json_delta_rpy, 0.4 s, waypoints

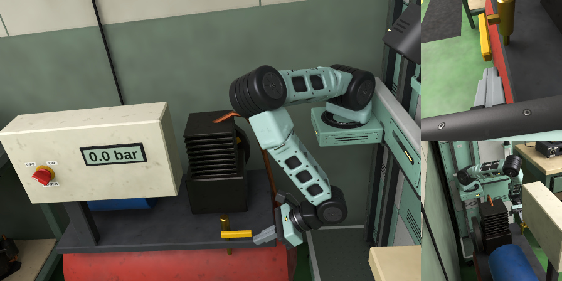R 509 188 596, 84 -3 -54, 0 -100 6, 0. Camera 482 916 1366, 14 -85 -51, -99 -8 -13

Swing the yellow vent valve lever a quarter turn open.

{"arm": {"position": {"x": 17.4, "y": 0.7, "z": 23.3}, "rotation": {"roll": 0.1, "pitch": 0.0, "yaw": 0.1}}}
